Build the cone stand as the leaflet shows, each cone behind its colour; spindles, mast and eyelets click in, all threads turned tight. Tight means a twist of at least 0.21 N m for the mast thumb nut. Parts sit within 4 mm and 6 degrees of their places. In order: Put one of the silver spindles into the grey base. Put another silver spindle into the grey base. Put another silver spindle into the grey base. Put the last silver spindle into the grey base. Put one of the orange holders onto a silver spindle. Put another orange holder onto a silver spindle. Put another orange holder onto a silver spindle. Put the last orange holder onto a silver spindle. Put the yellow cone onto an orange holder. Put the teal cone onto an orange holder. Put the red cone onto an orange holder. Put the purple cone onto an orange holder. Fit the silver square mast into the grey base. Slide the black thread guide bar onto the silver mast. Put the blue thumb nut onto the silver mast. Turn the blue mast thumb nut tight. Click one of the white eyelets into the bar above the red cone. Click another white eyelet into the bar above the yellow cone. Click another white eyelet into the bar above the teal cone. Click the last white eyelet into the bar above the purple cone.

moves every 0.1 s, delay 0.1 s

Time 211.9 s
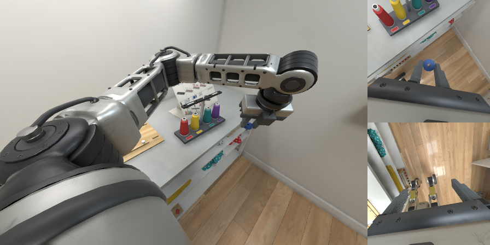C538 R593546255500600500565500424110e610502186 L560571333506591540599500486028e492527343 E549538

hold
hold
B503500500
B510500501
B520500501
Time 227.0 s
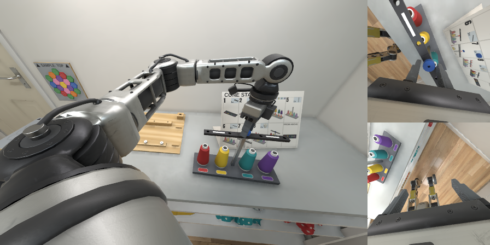C538 R593545255500600500566500424110e609502186 L561579333499600500557501582039e490531344 E549538

hold
hold
hold
L500500500500500500461
hold
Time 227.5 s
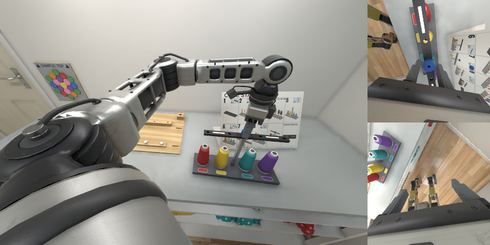C538 R593546255500600500565500424110e610502186 L561579333499600500548501588039e490531345 E549538

hold
L499500500
L499500500500504500500
L500500500500523500500
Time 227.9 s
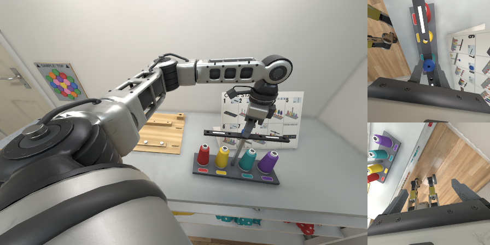C538 R593546255500600500565500424110e609502186 L561579333499600500548501588029e490531345 E549538

L500500500500543500500
L500500500500553500500
L499500500500556500500
L500500500500556500500e500500500
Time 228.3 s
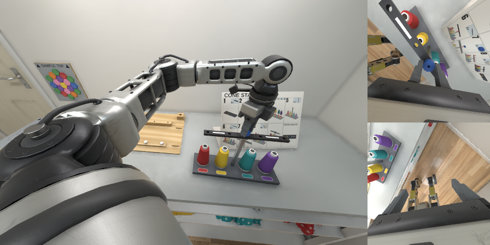C538 R593546255500600500565500424110e610502186 L561580333499600500585501552029e490532345 E549538

L500500500500555500500
L500500500500555500500
L500500500500556500500e500499500
L500500500500556500500
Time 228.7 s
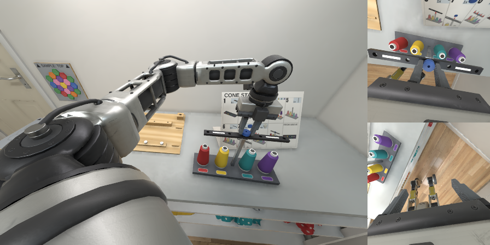C538 R593546255500600500565500424110e610502186 L561579333500600501593501463029e490533345 E549538

L500500500500556500500
L500500500500556500500
L500500500500556500500e500499500
L500500500500556500500
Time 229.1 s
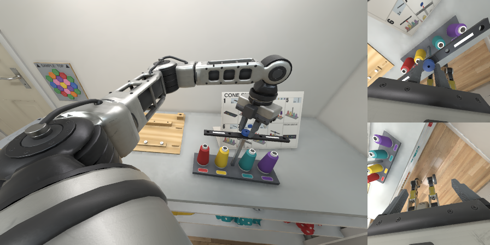C538 R593546255500600500565500424110e609502186 L561579333500600501545501411029e490533345 E549538

L500500500500555500500
L500500500500555500500
L501500500500556500500e500500500
L501500500500556500500
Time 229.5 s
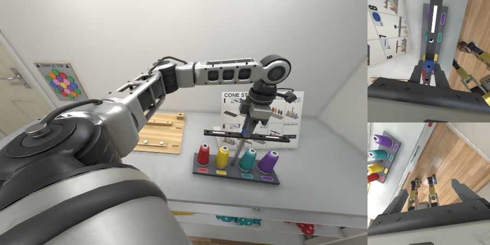C538 R593546255500600500565500424110e609502186 L561579333501600500456501410029e490533345 E549538

L500500499500556500500
L500500499500556500500
L500500499500556500500e500498500
L500500499500556500500
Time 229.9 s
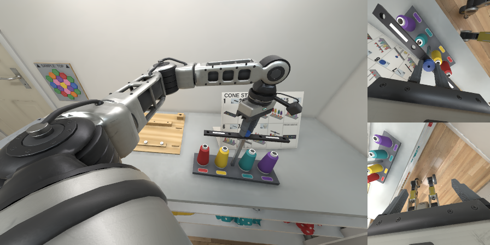C538 R593546255500600500565500424110e610502186 L561580333501600500404501471029e490534345 E549538

L500500499500555500500
L500500499500555500500
L500500499500556500500
Re499500500 L500500499500556500500e501498500
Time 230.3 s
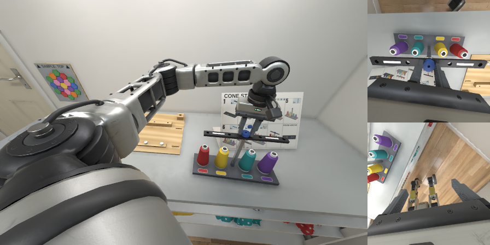C538 R593547255500600500565500424110e610503186 L561581333500600499409501541029e490535345 E549538

L500500499500556500500
L499500499500556500500
L499500500500552500500
L499500500500533500500
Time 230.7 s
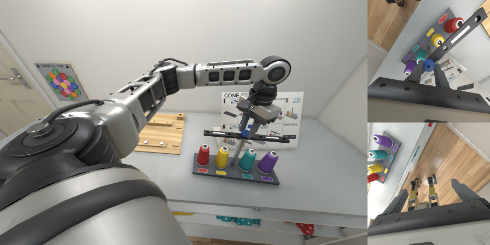C538 R593546255500600500565500424110e609502186 L561580333500600499469501595029e490535345 E549538

hold
L500500500500502500500
hold
hold
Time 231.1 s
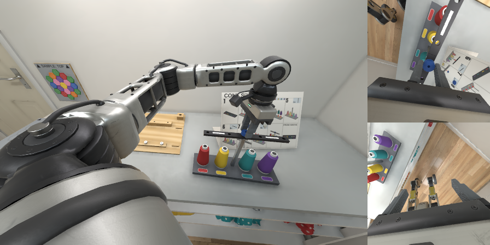C538 R593546255500600500565500424110e609502186 L561580333500600499497501600029e490535345 E549538

L499500500500500500510
hold
hold
hold
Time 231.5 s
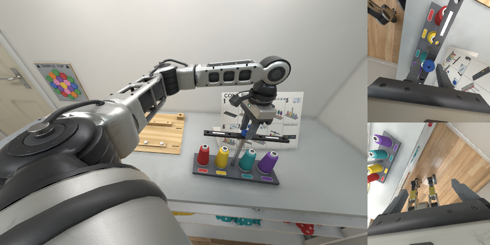C538 R593546255500600500565500424110e609502186 L561580333500600499498501600039e490535345 E549538

L501500500500496500500
L500500500500477500500e499497500
L500500500500456500500
L500500500500446500500
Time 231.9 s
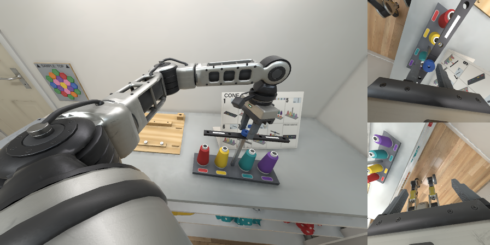C538 R593546255500600500565500424110e609502186 L561580333500600499475501597039e490534345 E549538

L501499500500445500500
L500500500500445500500e500497500
L500500500500444500500
L500500500500444500500
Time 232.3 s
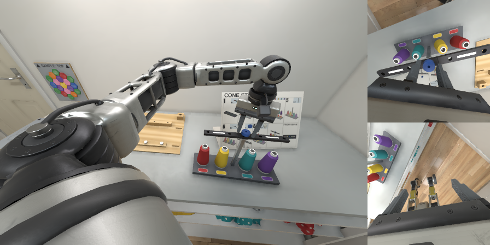C538 R593546255500600500566500424110e609502186 L561580333501600499408501539039e490534345 E549538

L500500500500444500500
L500500500500444500500e500499500
L500500500500445500500
L500500500500445500500
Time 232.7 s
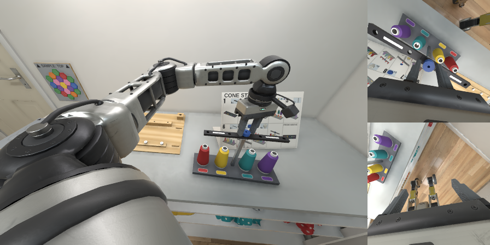C538 R593546255500600500565500424110e609502186 L561580333501600500405501468039e490534345 E549538

L500500500500444501500e502497499
L500500500500444501500
L500499500500445500500
L500499500500445499500
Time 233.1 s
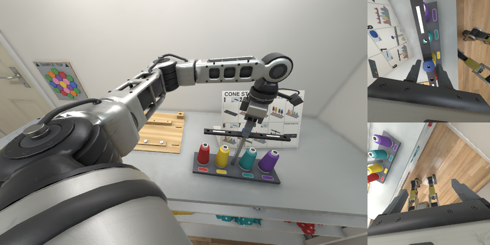C538 R593544255500600500565500424110e609502186 L561578333500600501459500409039e490532345 E549538

L500501500500444500500e501499500
L500501500500444500500
L500500500500444500500
L499501500500444500500e499497500
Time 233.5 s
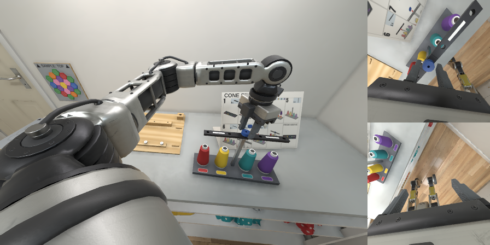C538 R593546255500600500565500424110e609502186 L561580333500600501548501412039e490533345 E549538

L500500500500445500500
L500499500500445500500
L500499500500444500500
L500500500500444499500
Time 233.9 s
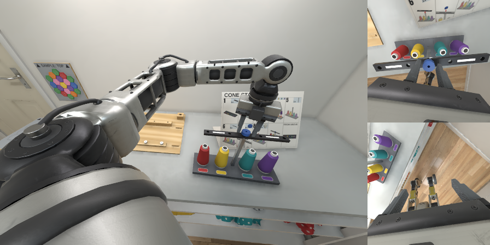C538 R593546255500600500565500424110e609502186 L561579333499600501597501476039e490532345 E549538

L500500500500445499500e500497500
L500500500500445500500
L500500500500444500500
L500501500500444500500
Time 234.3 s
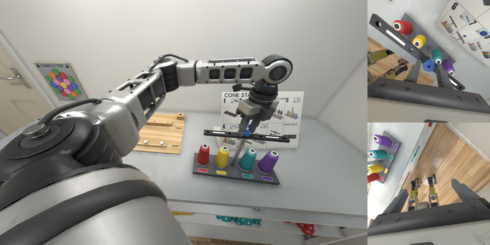C538 R593546255500600500565500424110e609502186 L561579333499600500584501554039e490532345 E549538

L500500500500448500500e500499500
L500500500500467500500
hold
L500500500500498500500
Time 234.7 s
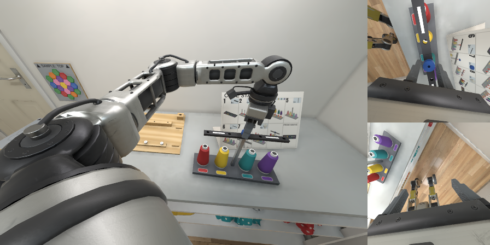C538 R593546255500600500565500424110e609502186 L561580333499600500548501588039e490532345 E549538

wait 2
L500500500
hold
L500500500500500500461
hold
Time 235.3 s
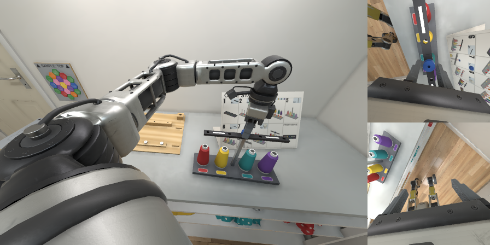C538 R593546255500600500565500424110e609502186 L561580333499600500547501588039e490532345 E549538

hold
hold
L500500500500513500500
L500500500500534500500
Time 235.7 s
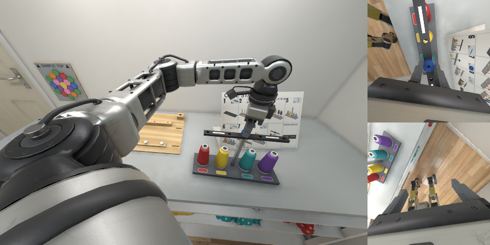C538 R593546255500600500565500424110e609502186 L561580333499600500549501587027e490532345 E549538

L500500500500550500500e499498500
L500500500500555500500
L500500500500556500500
L500500500500556500500
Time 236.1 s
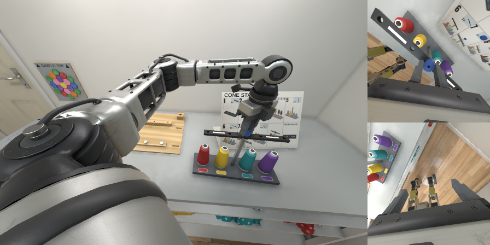C538 R593546255500600500565500424110e609502186 L561580333499600500597501523027e490532345 E549538

L500500500500555500500
L500500500500555500500e500499500
L500500500500556500500
L500500500500556500500
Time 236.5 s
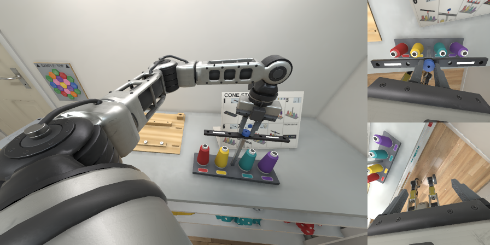C538 R593546255500600500565500424110e609502186 L561580333500600501583501445027e490532345 E549538

L500500500500556500500
L500500500500556500500e500498500
L500500500500556500500
L500500500500555500500
